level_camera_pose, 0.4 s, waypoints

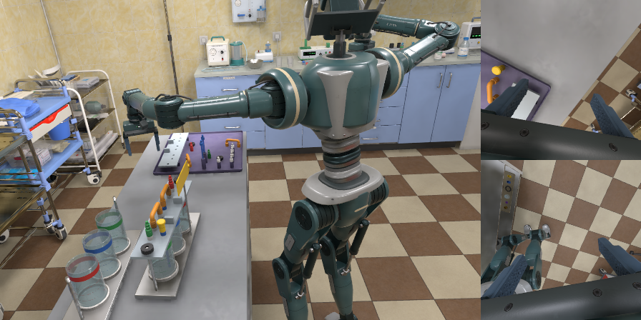R 491 391 1531, 0 100 0, 86 0 52, 110. L -404 577 1235, 0 100 1, -96 0 -28, 96. Base. Camera 731, -3 46 89, 100 5 0
R623598633500600500586500552110 L399644559500600501404500472096 B500500500

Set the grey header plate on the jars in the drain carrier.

B543487391
